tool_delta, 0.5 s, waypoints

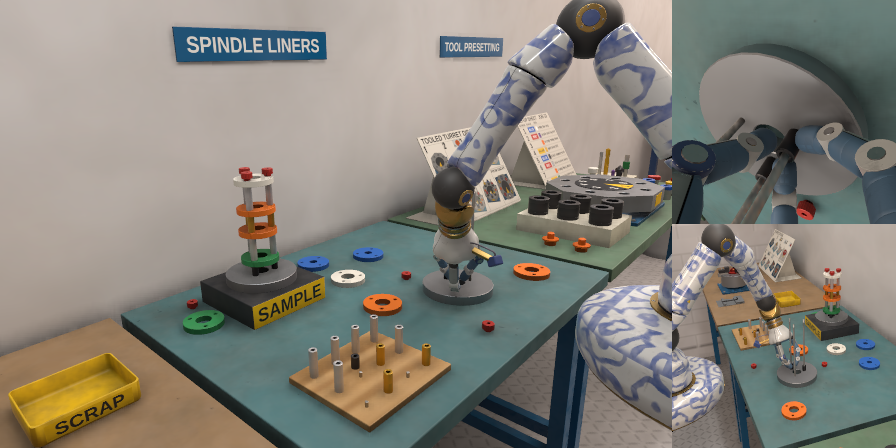R 240 426 974, 16 88 45, -96 24 -13, 16, tips 0 -14 147, 16 9 147, -13 8 148. Base. Camera 1289, -1 29 96, 100 4 0

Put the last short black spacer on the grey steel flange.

R503503491500500500507t500495500i502502500m497502499 B500500500
